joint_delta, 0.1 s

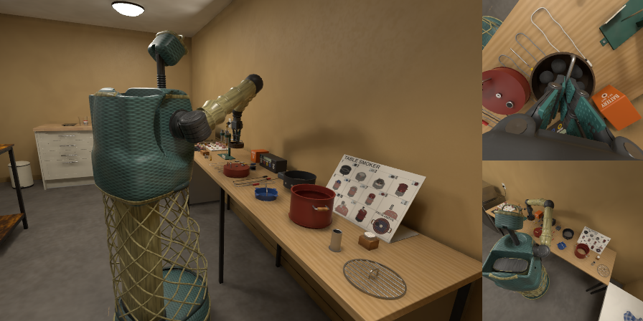R joints 118 3 50 76 -50 -65 -39, 828 125 218, 0 0 -100, 100 4 0, 5. Torso joints 718. Base. Camera -739 -1106 545, 78 58 -24, 61 -79 3

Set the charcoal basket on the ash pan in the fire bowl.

R501502500502500500500495 B500500483
